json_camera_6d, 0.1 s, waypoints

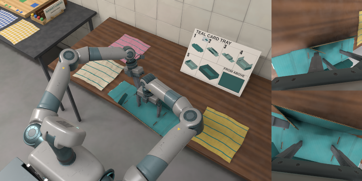R 79 116 1518, 4 64 77, 81 43 -40, 128. L 25 0 1576, 26 84 47, 68 18 -71, 0. Base. Camera 1257, -4 -64 -77
{"right": {"position": [0.079, 0.116, 1.518], "rotation": [0.587, -0.640, 0.496, 0.809, 0.431, -0.400], "gripper": 0.128}, "left": {"position": [0.025, 0.000, 1.576], "rotation": [0.684, -0.504, 0.527, 0.681, 0.182, -0.709], "gripper": 0.000}, "base": [0.000, 0.000, 0.000]}

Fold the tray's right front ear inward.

{"right": {"position": [0.079, 0.124, 1.524], "rotation": [0.582, -0.635, 0.507, 0.812, 0.426, -0.399], "gripper": 0.128}, "left": {"position": [0.052, -0.005, 1.579], "rotation": [0.684, -0.504, 0.527, 0.680, 0.180, -0.711], "gripper": 0.000}, "base": [0.000, 0.000, 0.000]}
